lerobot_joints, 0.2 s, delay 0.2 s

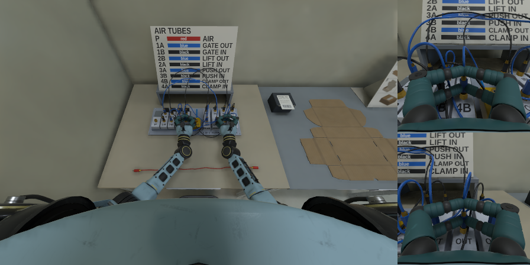R joints -4 2 -18 77 47 25 46, 559 -149 97, 100 0 1, 0 -100 0, 0, tips 19 -6 108, 19 6 108, -19 9 110, -19 -9 110. L joints 3 -1 -32 69 63 36 34, 560 75 93, 100 0 1, 0 -100 0, 0, tips 19 5 108, 19 -5 108, -19 -9 110, -19 9 110. Torso joints 818. Base. Head 0 60. Camera 109 1 682, 50 0 -87, 0 -100 0
{"right_j1.pos": -4.4, "right_j2.pos": 1.8, "right_j3.pos": -17.9, "right_j4.pos": 77.1, "right_j5.pos": 46.9, "right_j6.pos": 25.1, "right_j7.pos": 46.1, "right_grip.pos": 0, "right_thumb_x.pos": 18.6, "right_thumb_y.pos": -5.7, "right_thumb_z.pos": 108.0, "right_index_x.pos": 18.6, "right_index_y.pos": 5.6, "right_index_z.pos": 108.2, "right_middle_x.pos": -18.6, "right_middle_y.pos": 9.0, "right_middle_z.pos": 109.9, "right_ring_x.pos": -18.6, "right_ring_y.pos": -9.0, "right_ring_z.pos": 110.0, "left_j1.pos": 2.6, "left_j2.pos": -0.5, "left_j3.pos": -31.8, "left_j4.pos": 68.5, "left_j5.pos": 62.7, "left_j6.pos": 36.3, "left_j7.pos": 33.6, "left_grip.pos": 0, "left_thumb_x.pos": 18.6, "left_thumb_y.pos": 5.3, "left_thumb_z.pos": 107.9, "left_index_x.pos": 18.6, "left_index_y.pos": -5.2, "left_index_z.pos": 108.0, "left_middle_x.pos": -18.6, "left_middle_y.pos": -9.3, "left_middle_z.pos": 109.6, "left_ring_x.pos": -18.6, "left_ring_y.pos": 9.4, "left_ring_z.pos": 109.7, "t1.pos": 818.4, "forward.pos": 0.0, "left.pos": 0.0, "turn_left.pos": 0.0, "pan.pos": 0.0, "tilt.pos": 60.2}

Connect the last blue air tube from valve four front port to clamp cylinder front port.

{"right_j1.pos": -4.6, "right_j2.pos": 2.0, "right_j3.pos": -17.9, "right_j4.pos": 77.1, "right_j5.pos": 46.9, "right_j6.pos": 24.9, "right_j7.pos": 46.1, "right_grip.pos": 0, "right_thumb_x.pos": 18.6, "right_thumb_y.pos": 4.1, "right_thumb_z.pos": 99.3, "right_index_x.pos": 18.6, "right_index_y.pos": -10.0, "right_index_z.pos": 93.3, "right_middle_x.pos": -18.6, "right_middle_y.pos": -9.8, "right_middle_z.pos": 92.7, "right_ring_x.pos": -18.6, "right_ring_y.pos": 9.9, "right_ring_z.pos": 92.8, "left_j1.pos": 2.9, "left_j2.pos": -0.5, "left_j3.pos": -32.0, "left_j4.pos": 67.7, "left_j5.pos": 62.5, "left_j6.pos": 36.5, "left_j7.pos": 34.2, "left_grip.pos": 0, "left_thumb_x.pos": 18.6, "left_thumb_y.pos": -3.7, "left_thumb_z.pos": 100.9, "left_index_x.pos": 18.6, "left_index_y.pos": 8.9, "left_index_z.pos": 95.9, "left_middle_x.pos": -18.6, "left_middle_y.pos": 7.7, "left_middle_z.pos": 95.6, "left_ring_x.pos": -18.6, "left_ring_y.pos": -7.6, "left_ring_z.pos": 95.7, "t1.pos": 816.9, "forward.pos": 0.0, "left.pos": 0.0, "turn_left.pos": 0.0, "pan.pos": -0.1, "tilt.pos": 60.2}
